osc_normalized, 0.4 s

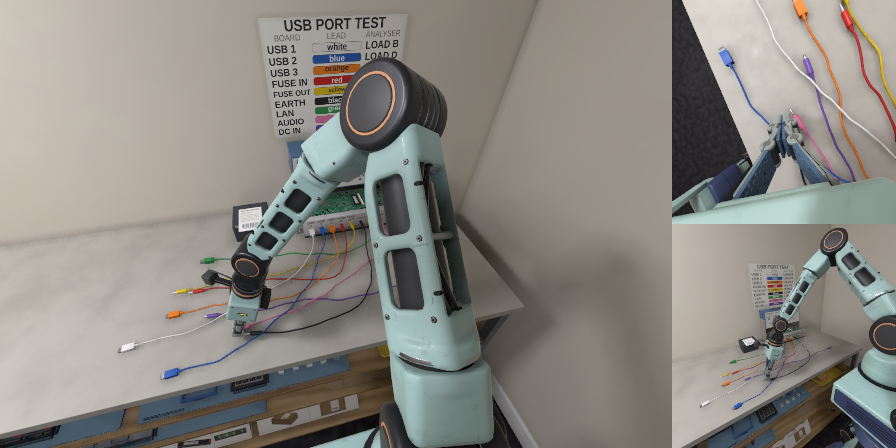R 399 264 891, 5 31 -95, 99 -17 0, 0. Base. Camera 1 115 1555, 72 -18 -67, -24 -97 0

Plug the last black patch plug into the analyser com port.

[0.000, -0.001, -0.058, 0.000, 0.000, 0.000, 0.98, 0.000, 0.000, 0.000]
